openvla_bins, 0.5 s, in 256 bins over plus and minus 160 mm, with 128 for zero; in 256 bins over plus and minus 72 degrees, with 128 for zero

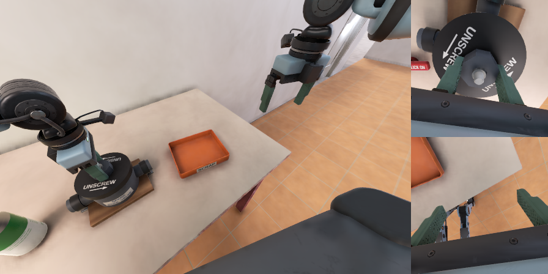R 217 -96 389, 0 70 72, 95 -22 22, 110. L -294 90 384, 0 70 71, 57 58 -57, 49. Base. Camera 463, 0 -70 -72

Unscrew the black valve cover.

128 128 128 128 128 128 255 128 128 128 128 153 153 140 128 128 128
